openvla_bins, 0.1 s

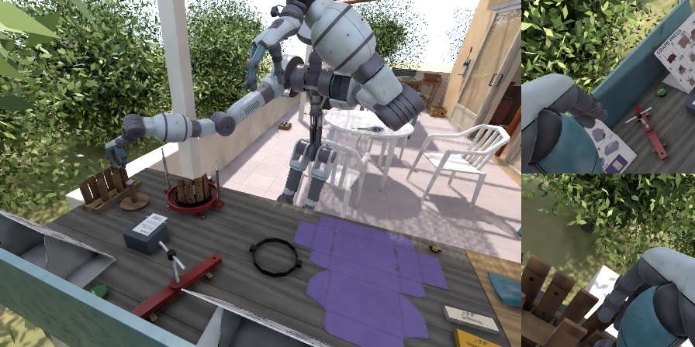R -709 -45 1194, -12 85 51, -94 -26 23, 22, tips 21 36 153, 30 79 155, 6 79 154. L 18 -276 708, -4 87 49, 66 -35 66, 119, tips 21 14 152, 30 -130 154, 6 -130 154. Base. Camera 743, 4 -87 -49

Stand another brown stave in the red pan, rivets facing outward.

128 132 130 128 128 128 29 128 129 128 128 127 128 128 127 128 128 128 128 128 128 128 255 128 128 128 128 128 128 128 128 128 128 128 128
